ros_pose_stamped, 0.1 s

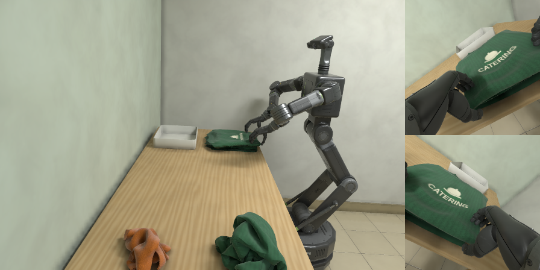R 370 -204 62, 21 10 -97, 98 -1 21, 58, tips 15 11 124, 21 83 126, 4 83 125, -13 84 122, -28 86 109. L 364 21 61, 20 -11 -97, -98 1 -21, 58, tips 15 -10 125, 21 -84 125, 4 -84 125, -12 -84 122, -28 -85 110. Base. Camera 682 1953 678, 2 -96 -29, -100 -4 5
right_pose: {position: {x: 0.3697, y: -0.2043, z: 0.0616}, orientation: {x: 0.702, y: 0.703, z: 0.110, w: 0.039}}
right_gripper: {position: 0.0576}
right_thumb: {thumb_x: 0.0153, thumb_y: 0.0105, thumb_z: 0.1245}
right_index: {index_x: 0.0211, index_y: 0.0831, index_z: 0.1256}
right_middle: {middle_x: 0.0040, middle_y: 0.0832, middle_z: 0.1254}
right_ring: {ring_x: -0.0128, ring_y: 0.0840, ring_z: 0.1218}
right_little: {little_x: -0.0279, little_y: 0.0861, little_z: 0.1091}
left_pose: {position: {x: 0.3639, y: 0.0214, z: 0.0614}, orientation: {x: -0.696, y: 0.709, z: -0.110, w: 0.036}}
left_gripper: {position: 0.0582}
left_thumb: {thumb_x: 0.0148, thumb_y: -0.0104, thumb_z: 0.1245}
left_index: {index_x: 0.0210, index_y: -0.0837, index_z: 0.1253}
left_middle: {middle_x: 0.0040, middle_y: -0.0836, middle_z: 0.1254}
left_ring: {ring_x: -0.0123, ring_y: -0.0841, ring_z: 0.1218}
left_little: {little_x: -0.0277, little_y: -0.0854, little_z: 0.1097}
base: {forward: 0.0000, left: 0.0000, turn_left: 0.000}

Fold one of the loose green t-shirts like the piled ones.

right_pose: {position: {x: 0.3698, y: -0.2042, z: 0.0615}, orientation: {x: 0.702, y: 0.702, z: 0.109, w: 0.039}}
right_gripper: {position: 0.0548}
right_thumb: {thumb_x: 0.0153, thumb_y: 0.0135, thumb_z: 0.1245}
right_index: {index_x: 0.0211, index_y: 0.0811, index_z: 0.1256}
right_middle: {middle_x: 0.0040, middle_y: 0.0802, middle_z: 0.1254}
right_ring: {ring_x: -0.0128, ring_y: 0.0810, ring_z: 0.1218}
right_little: {little_x: -0.0279, little_y: 0.0831, little_z: 0.1091}
left_pose: {position: {x: 0.3637, y: 0.0215, z: 0.0617}, orientation: {x: -0.696, y: 0.709, z: -0.110, w: 0.036}}
left_gripper: {position: 0.0557}
left_thumb: {thumb_x: 0.0148, thumb_y: -0.0124, thumb_z: 0.1245}
left_index: {index_x: 0.0210, index_y: -0.0807, index_z: 0.1253}
left_middle: {middle_x: 0.0040, middle_y: -0.0806, middle_z: 0.1254}
left_ring: {ring_x: -0.0123, ring_y: -0.0811, ring_z: 0.1218}
left_little: {little_x: -0.0277, little_y: -0.0844, little_z: 0.1097}
base: {forward: 0.0001, left: 0.0002, turn_left: 0.000}
